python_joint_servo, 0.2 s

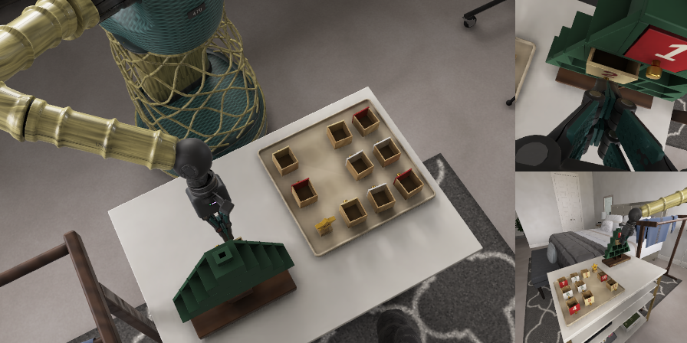R joints 139 50 39 111 -90 -58 64, 780 -334 231, 42 -8 -90, -18 -98 0, 0. Torso joints 536. Base. Camera 1206 -472 1491, -36 21 -91, 62 78 -6
arm.servo_j([2.418, 0.873, 0.676, 1.936, -1.565, -1.013, 1.115])
arm.gripper.move(0.000)
torso.move(0.536)
base.move(0.000, 0.000, 0.000)

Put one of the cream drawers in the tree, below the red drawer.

arm.servo_j([2.414, 0.868, 0.677, 1.927, -1.561, -1.011, 1.109])
